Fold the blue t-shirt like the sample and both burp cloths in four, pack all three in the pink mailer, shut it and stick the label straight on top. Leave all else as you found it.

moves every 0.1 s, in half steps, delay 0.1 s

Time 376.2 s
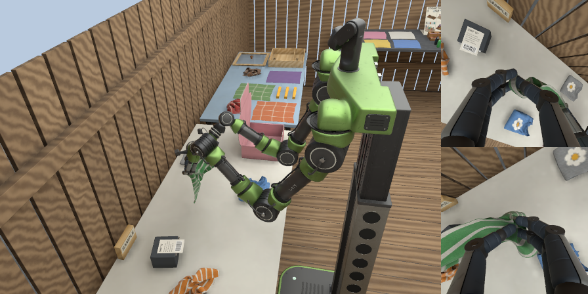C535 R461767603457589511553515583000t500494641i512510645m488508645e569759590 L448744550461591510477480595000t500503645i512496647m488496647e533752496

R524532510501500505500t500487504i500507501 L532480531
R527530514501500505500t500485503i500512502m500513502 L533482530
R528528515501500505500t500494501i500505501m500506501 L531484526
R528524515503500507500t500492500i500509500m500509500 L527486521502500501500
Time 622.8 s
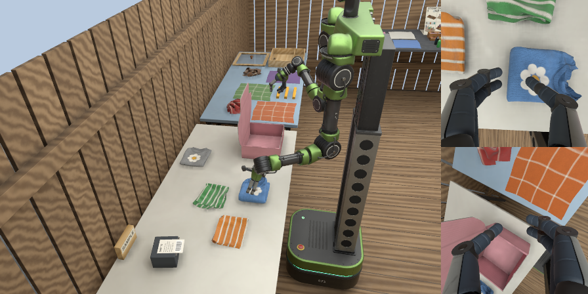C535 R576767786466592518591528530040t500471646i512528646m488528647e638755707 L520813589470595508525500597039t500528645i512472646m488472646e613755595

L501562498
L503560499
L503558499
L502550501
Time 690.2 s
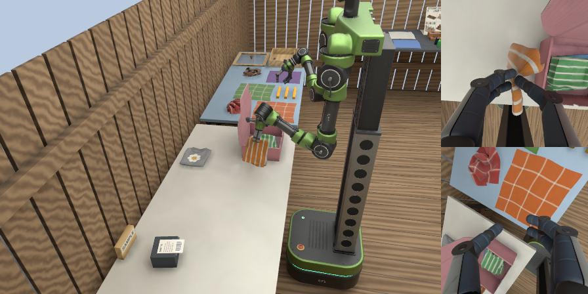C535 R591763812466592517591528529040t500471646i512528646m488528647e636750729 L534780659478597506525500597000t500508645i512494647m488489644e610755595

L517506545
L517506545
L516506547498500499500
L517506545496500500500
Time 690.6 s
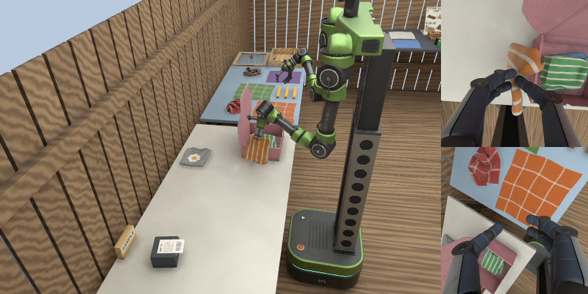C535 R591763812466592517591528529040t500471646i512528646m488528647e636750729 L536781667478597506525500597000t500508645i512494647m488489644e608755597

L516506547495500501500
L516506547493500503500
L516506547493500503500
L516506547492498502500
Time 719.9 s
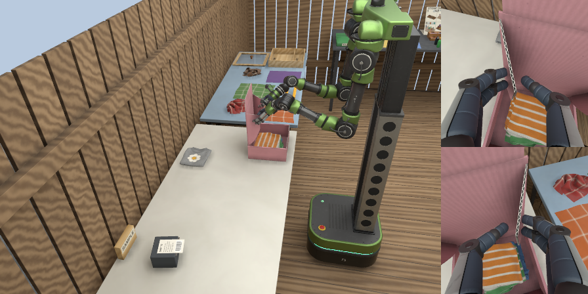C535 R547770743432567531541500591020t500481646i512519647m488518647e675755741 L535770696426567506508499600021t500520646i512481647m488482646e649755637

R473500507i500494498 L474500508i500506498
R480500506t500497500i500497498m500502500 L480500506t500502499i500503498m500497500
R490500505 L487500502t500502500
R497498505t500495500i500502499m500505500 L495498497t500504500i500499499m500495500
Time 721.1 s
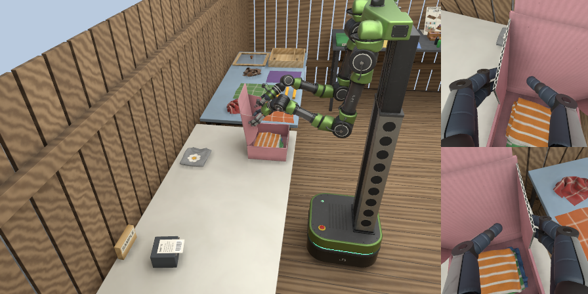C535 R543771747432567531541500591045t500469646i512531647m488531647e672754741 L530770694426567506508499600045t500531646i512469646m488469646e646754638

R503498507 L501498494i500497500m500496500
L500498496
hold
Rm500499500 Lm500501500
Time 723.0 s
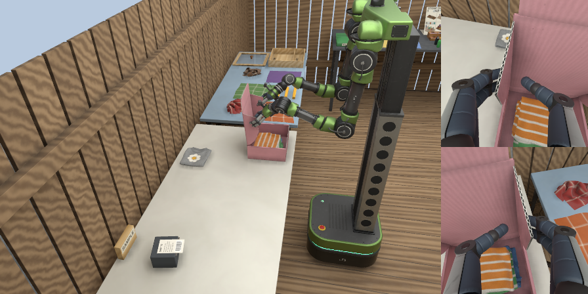C535 R546771749428565526533499594026t500481642i512523645m488525645e676755741 L531771691425565512516501599027t500520642i512477645m488475645e649755636

R516502500502494508500t500501500i500498500m500499500 L514502492503506507500t500499500
R519504500502494508500t500499500i500499500m500501500 L517502492504506509500t500501500
R519504500504494509500t500501499i500498499m500499500 L517502492504506509500t500499500i500501500
R520504498503494511500t500499500i500499500m500500501 L518504490503506511500t500501500i500501500
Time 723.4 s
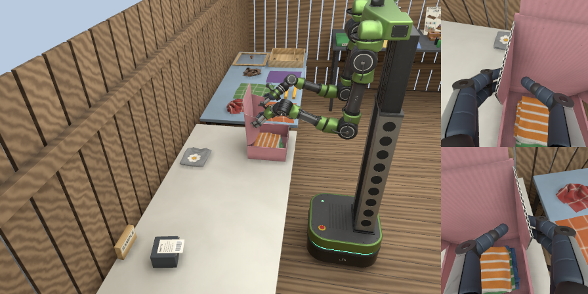C535 R548771749425562524531499595026t500481642i512522645m488525645e679755741 L533771690423562515519500598026t500519642i512477645m488475645e652755635

R522504499503494511500t500501500i500498500m500499500 L518506490503506511500t500499500
R522504499503494511500t500499501i500499500m500501500 L518506490503508511500t500501500i500500499
R522508499503492511500t500502499i500497499m500498499 L520506491504508512500t500498499i500502499m500502499
R524510496504494516500t500502499 L524508491505506515500t500498499
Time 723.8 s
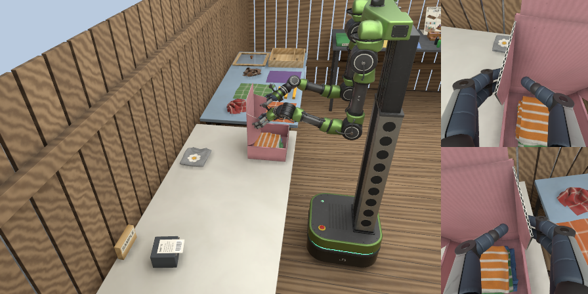C535 R551772749421557522527500596026t500481642i512522645m488525645e684755740 L536772689420557519523500597026t500519642i512477645m488475645e657755633

R529514492505496519500t500510498i500490498m500490498 L529514492505502519500t500490498i500509499m500510499
R537518490506498525500m500491499 L537518490506500525500i500509499m500509499
R542522488508500529500i500491499m500492499 L544524489507500530500i500508499m500509499
R547528489508500533500t500506499i500491498m500493499 L547528489508500533500t500494499i500508499m500507499
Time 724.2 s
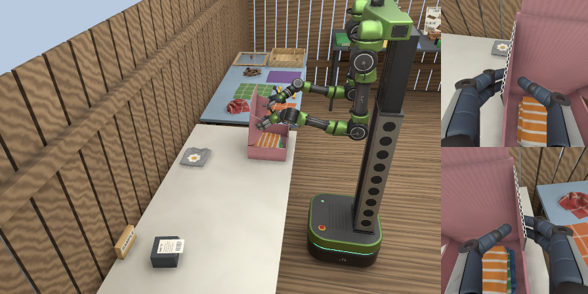C535 R556774748414546521524500597010t500489641i512516644m488517644e695754738 L540774687414546523525499597011t500511640i512483644m488482644e667754630

R548532487510500534500t500505499i500492498m500494499 L547532489510500534500i500507499m500507499
R545536488509500536500t500505499i500492498m500495499 L543534487510500534500t500495500i500507499m500506499
R540538489510500537500t500504500i500492499m500495500 L540538489511500535500t500496500i500507499m500505499
R533540492510500537500 L534540490509500536500t500496499i500507498m500505499
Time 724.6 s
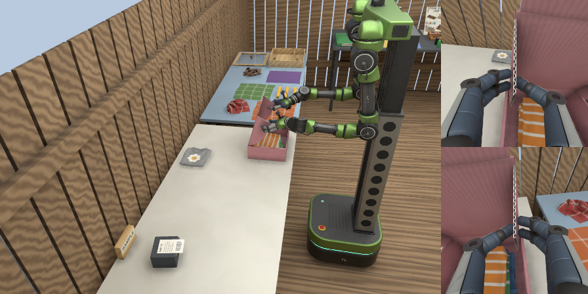C535 R563779746407527523524501597001t500494640i512512644m488512643e705752737 L548779686407527525526499597001t500506640i512488644m488488643e676752626

R527542493511500535500t500504499i500491498m500496500 L526542492509500536500t500495499i500508498m500506499
R518544497511500532500t500506498i500490497m500495499 L518544494508498533500
R508542498509502531500 L508544498508498533500t500494498i500508498
R500538500507500530500t500507497m500495498 L502540501507500530500i500509497m500506498
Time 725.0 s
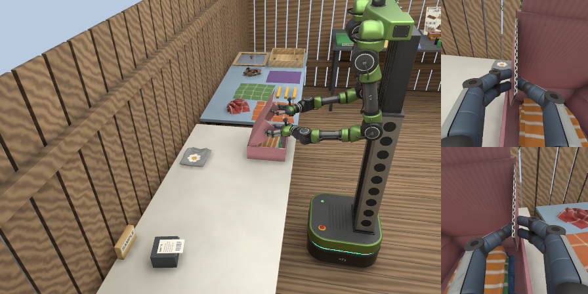C535 R568785745403507524524500597000t500494641i512511645m488510644e705752737 L552785684404507525525499597000t500505641i512489645m488489644e677752626

R497536501507500527500i500489496m500494498 L498536499507500527500t500493497m500507498
R497530501506500525500 L497532501507500523500
R499526502506500520500 L497528501506500520500
R499520502504500516500t500507497 L497522501506500518500i500509497
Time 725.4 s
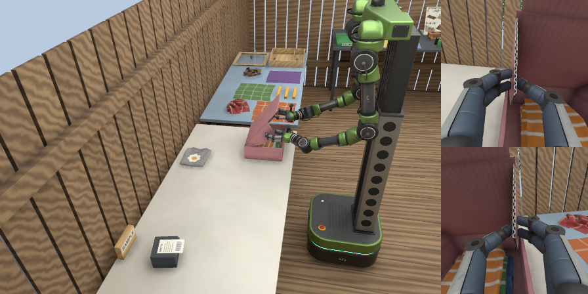C535 R567791745403491524524500597000t500495641i512511645m488510644e699753738 L552791684403492525525500597000t500505641i512489645m488490645e672753628

R499514502504500512500 L497516501m500507497
L496508502502500508500
R498502499 L496504502
hold
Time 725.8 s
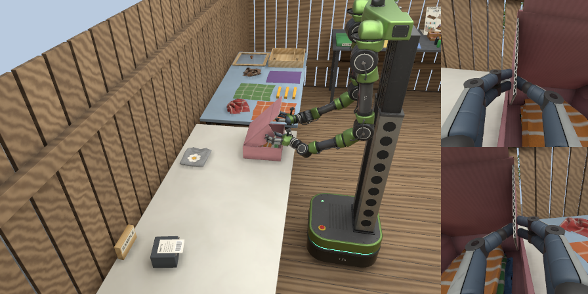C535 R567793745404485524524500597000t500495641i512510645m488510644e696754739 L552793684404485524525499597000t500505641i512490645m488490645e669754629

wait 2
L499500502
R501500498
Re490488501 L499502502e488488504
Re482476503 Le481476507
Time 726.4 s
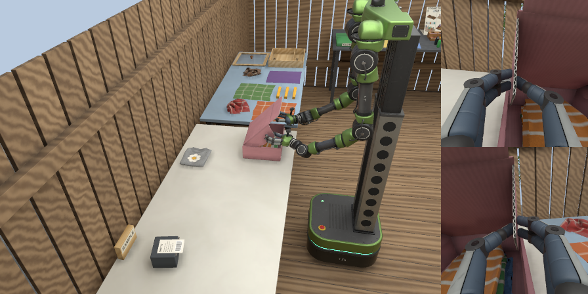C535 R567794745404484524524500597000t500495641i512511645m488510644e695754739 L552793684404484524524500597000t500505641i512490645m488490645e668754629

Re474466505 Le473466509
R500502500e469460505 Le469460512
Re464456506 Le464456513
Re461454507 Le460454516
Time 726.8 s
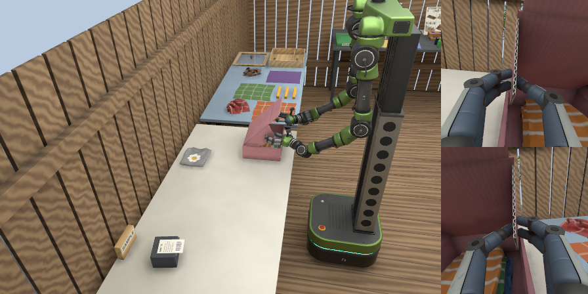C535 R567794745404484524524500597000t500495641i512511645m488510644e692749739 L552793684404484524524500597000t500505641i512490645m488490645e665749630

R501500498e458452507 L500500504e457452516
R501498498e458454507 Le457454516
Re461458507 Le460458516
Re466466505 L499498502e467466513
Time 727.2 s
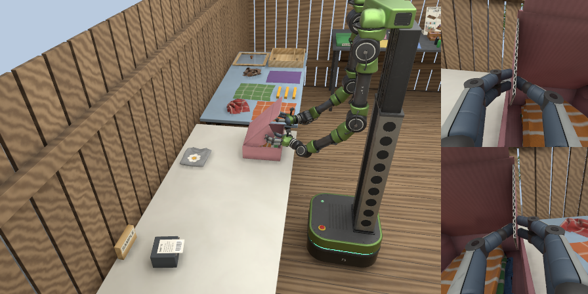C535 R567794745404484524524500597000t500495641i512511645m488510644e684740740 L552793684404484524524500597000t500505641i512490645m488490645e657740633

R501496498 Le475476510
hold
R501498498
R501498498
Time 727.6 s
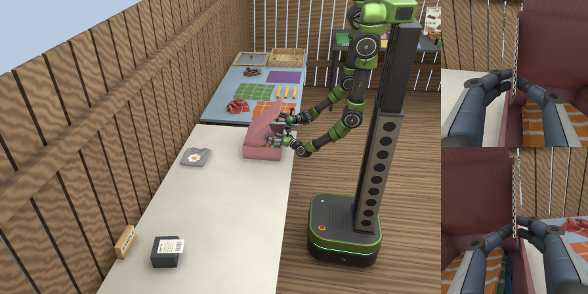C535 R567793745404484524524500597000t500495641i512511645m488510644e681737741 L552793684404484524524500597000t500505641i512490645m488490645e654737634

Lt500492496
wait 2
Rt500505498i500491497m500496499
Rt500503499i500493497m500498499
Rt500502500i500496499m500499500
R504498498t500501500i500499500
R511498497t500499500i500501500m500501500
R520500494t500498499i500502499m500502499
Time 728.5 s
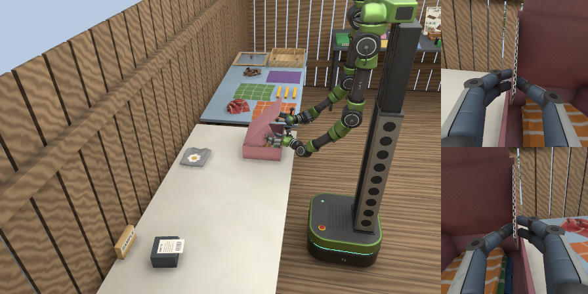C535 R567794745404485524524500597000t500494642i512511646m488511645e681737741 L552793684404484524524500597000t500505641i512490645m488490645e654737634

R533500492t500497499i500502499m500502499
R545500492504500498500t500498500
R560500490508498495500t500494501i500504500m500505500
R571496487515496490500t500491503i500505501m500507502
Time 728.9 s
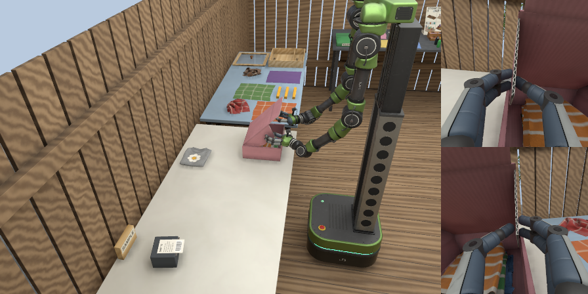C535 R572794744404485524524499597006t500491642i512515646m488514645e688737740 L552793684404484524525500597000t500505641i512490645m488490645e654737634

R579486482523494486500t500489503i500508501m500510502
R578468479530492478500t500491502i500507500m500506501
R572448478533492476500t500492501i500505500
R562432479537492473500t500495501i500502500m500501500
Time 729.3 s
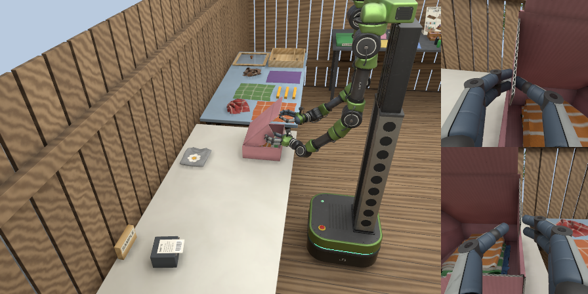C535 R584791741402491518520484597026t500480645i512523646m488523646e708734736 L551793684404484524525500597000t500505641i512490645m488489645e654737634

R549424481539492474500t500495500i500502500m500502500
R537422481539490474500t500497500
R529422480539490474500t500496500i500503500m500504500
R520422475539490474500
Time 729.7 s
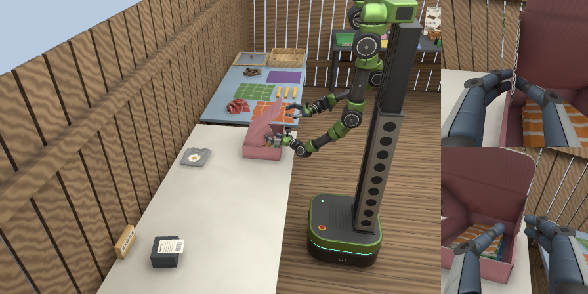C535 R593780737401503512510461592034t500474645i512525646m488525646e724727733 L551793684404484524525499597000t500505641i512490645m488489645e654737634

R515420472539490474500t500496500i500504500m500504500
R508418467539492474500
R506420464539492474500t500496500i500504500m500504500
R501424463537492473500
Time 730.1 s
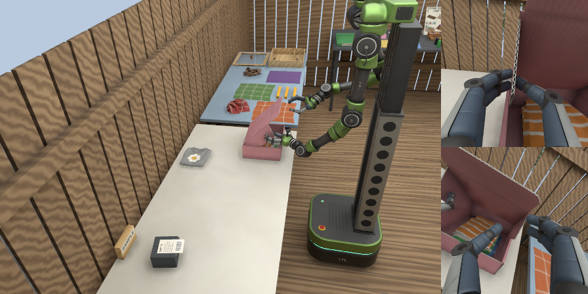C535 R595767732402516508497441581042t500470645i512529646m488529646e732723740 L551793684404484524525499597000t500505641i512490645m488489645e654737634

R495428462537492473500t500497500i500503500m500503500
R485430463540492473500
R476432459540492473500t500497500i500503500m500503500
R465432458540494473500
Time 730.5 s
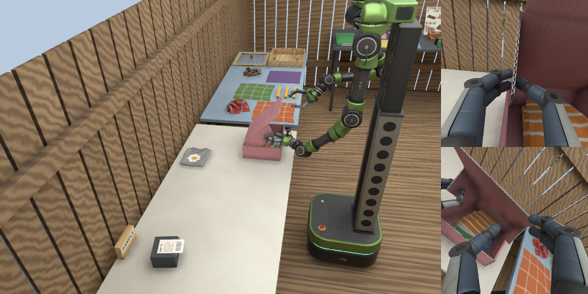C535 R594757726404527507485428568047t500467645i512532646m488532646e730724748 L551793684404484524525500597000t500505641i512490645m488489645e654737634

R455434454540494473500t500497500i500503500m500503500
R447438452539492474500
R443446451538492472500t500497500i500503500m500503500
R440458449538492472500
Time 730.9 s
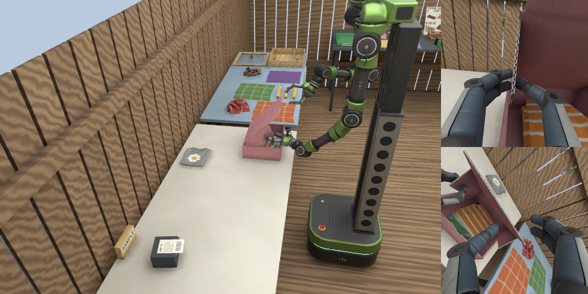C535 R586745717409540511469417546053t500464645i512535646m488535646e705734750 L551793684404484524525500597000t500505641i512490645m488489645e654737634

R433472448535492472500t500498500i500502500m500503500
R424484447533492476500m500502500
R415496448530492478500t500498500i500502500
R408504451529494480500
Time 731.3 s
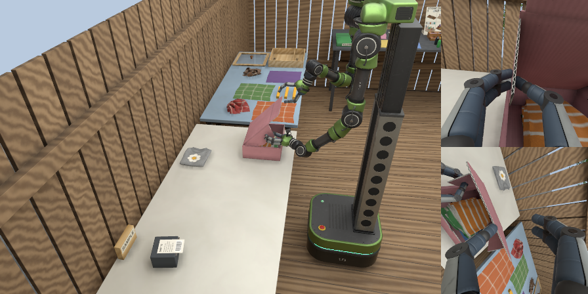C535 R575741709415550516455415527058t500462645i512537646m488537646e680737739 L551793684404484524525499597000t500505641i512490645m488489645e654737634

R414512460525494482500
R431520472517496487500
R455522485
R480516495
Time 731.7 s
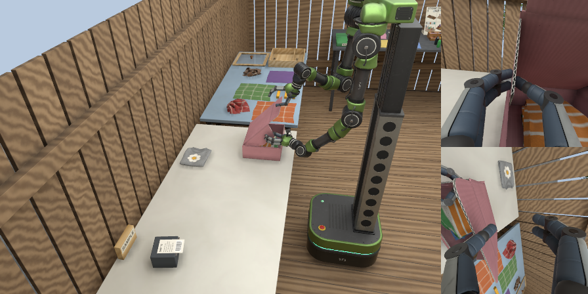C535 R561744702419555521446417514060t500461645i512538646m488537646e665735730 L551793684404484524525499597000t500505641i512490645m488489645e654737634

hold
hold
hold
R500504500
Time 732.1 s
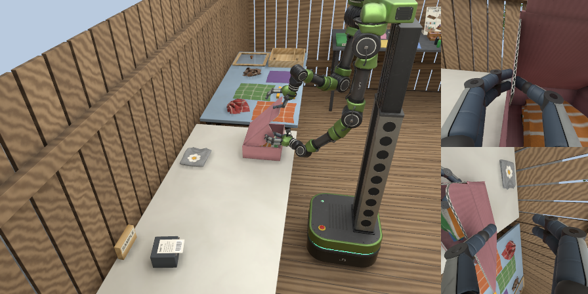C535 R559745702420556521446417514060t500461645i512538646m488537646e664735730 L551793684404484524525499597000t500505641i512490645m488489645e654737634

R500510500
R508514498
R518518497
R526522495
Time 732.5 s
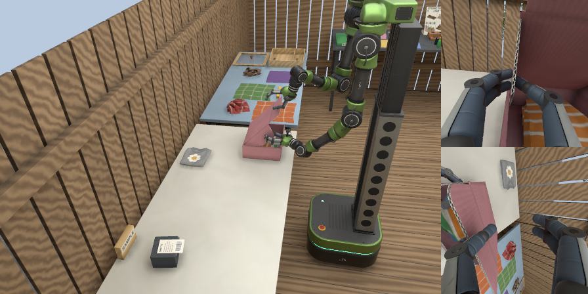C535 R560747701420556521446417514060t500461645i512538646m488537646e665735731 L551793684404484524525499597000t500505641i512490645m488489645e654737634

R529526494
R529530494
R529534494
R526536495499500497500t500499501
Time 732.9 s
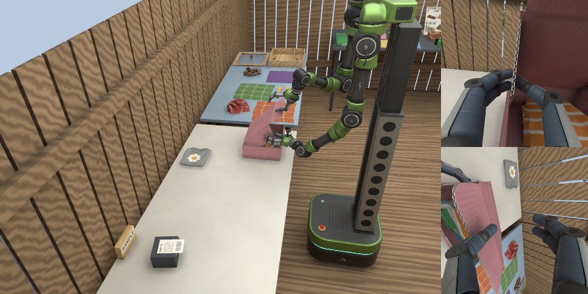C535 R564752700420556521446417514058t500462645i512538646m488537646e669736732 L552794684404484525525499597000t500505641i512490645m488490645e654737634

R521540496500500496500t500498501
R514542499499500495500
R509542501499498495500
R504540500497498493500t500496500
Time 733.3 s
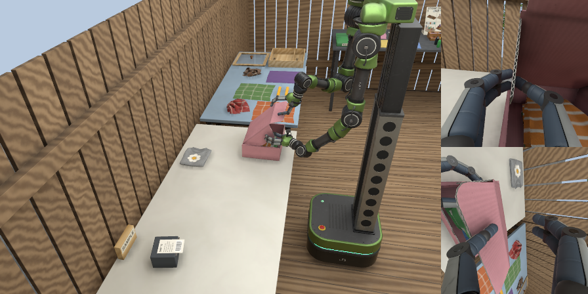C535 R567758700421558520443419515057t500463646i512538646m488537646e672736733 L552794684404484525525499597000t500505641i512490645m488490645e654737634

R502536501498500492500
R499534502499500490500t500493500
R496530502497500489500t500492501
R496528502499500490500t500490501
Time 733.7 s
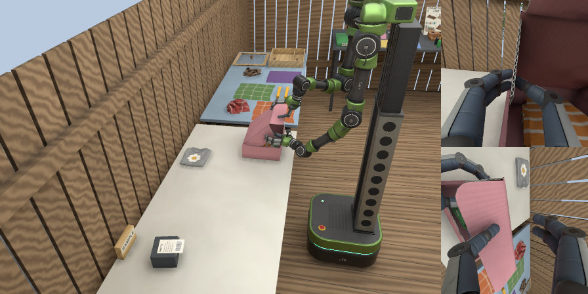C535 R567763700425563519439422516054t500466645i512538646m488537646e671736733 L551794684404484524525499597000t500505641i512490645m488489645e653737634

R496524502498500492500t500489501
R498518503t500488501 Lt500491496i500507498m500507498
R501512503t500487501 L502496501
Rt500487501
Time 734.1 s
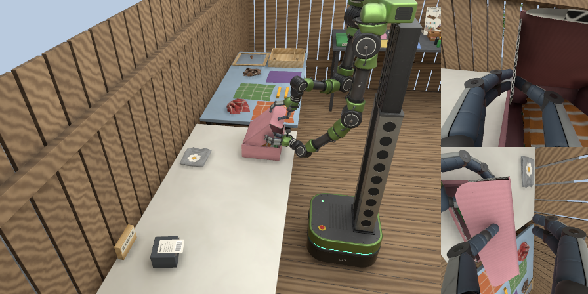C535 R566766700427566519436425516058t500463645i512538646m488537646e669736733 L551794684404484524525499597000t500505641i512490645m488489645e653737634

hold
Lt500490495i500508497m500508497
hold
Rt500494500
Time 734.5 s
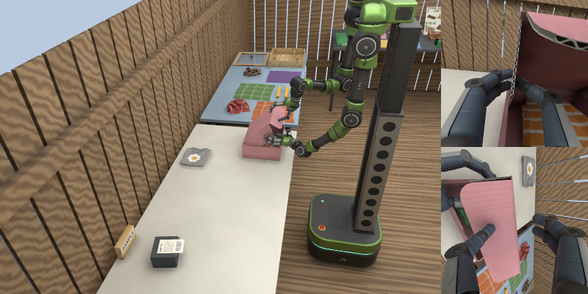C535 R566766700427566519436425516063t500458646i512538646m488537646e669736733 L551793684404484524525499597000t500505642i512490645m488489645e654737634

R500508500501500498500t500495500
R499518502499500495500t500496500
R496526502498500492500
R493526503496500491500t500497500
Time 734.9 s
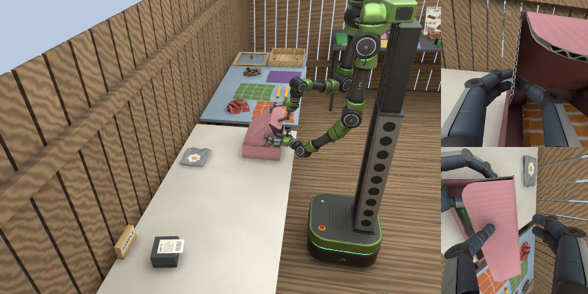C535 R566768700429568518434427517063t500458646i512538646m488537646e668736733 L551793684404484524525499597000t500505642i512490645m488489645e653737634

R490526505497500489500t500500499i500499500m500499500
R488526504497500486500t500506499i500495500m500496500 L503500499
R490528505496500484500t500511498i500492499m500492499 L504502500
R491528504496500484500t500516498i500487498m500487498 L505504499
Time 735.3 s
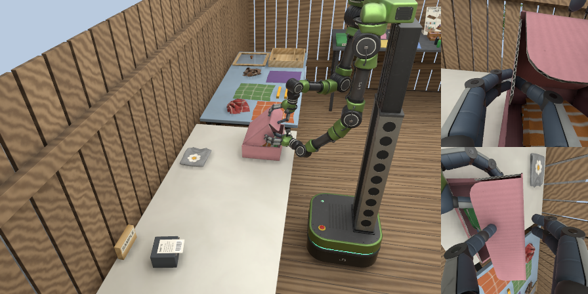C535 R564772700433573517430431518056t500462645i512535646m488535646e666735732 L551793684404484524525499597000t500505642i512490645m488489645e653737634

R491528506496500484500t500509499i500492499m500492499 L507506500
R492528505496500484500t500496502i500504501m500504501 L508506498
R492530505496500484500t500494503i500504502m500504502 L507506500
R493530503495500485500t500493503i500504502m500504502 L507506500
